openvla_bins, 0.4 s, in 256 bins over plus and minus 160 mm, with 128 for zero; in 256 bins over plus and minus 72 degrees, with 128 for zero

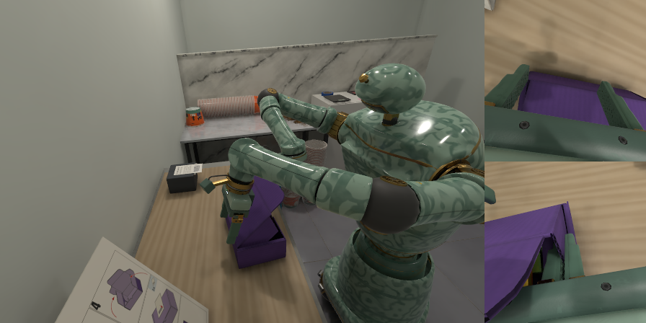R 18 109 784, -72 68 15, -24 -43 87, 2. L -40 173 630, -24 88 40, -24 -45 86, 90. Base. Camera 567, -6 -88 -47

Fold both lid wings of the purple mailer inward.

128 128 128 128 128 128 0 125 168 146 128 128 128 209 128 128 128
